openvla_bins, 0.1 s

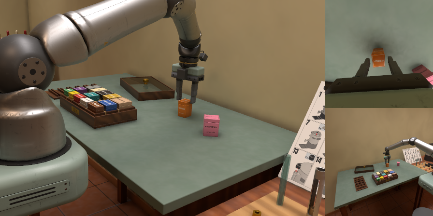R 86 -35 1243, -4 95 31, 79 22 -57, 50. Base. Camera 411, 4 -95 -31

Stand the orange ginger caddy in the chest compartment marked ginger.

128 128 128 128 128 128 23 128 128 128
